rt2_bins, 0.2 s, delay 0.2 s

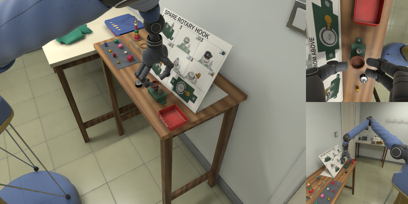R 462 -670 75, -1 1 -100, -76 65 2, 43, tips 0 -34 158, 15 32 160, -15 32 160. Base. Camera -297 -925 738, 67 24 -70, 30 -95 -4

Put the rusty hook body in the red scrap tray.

0 128 128 126 128 128 128 182 128 128 128 128 128 128 128 128 128 128 128 128
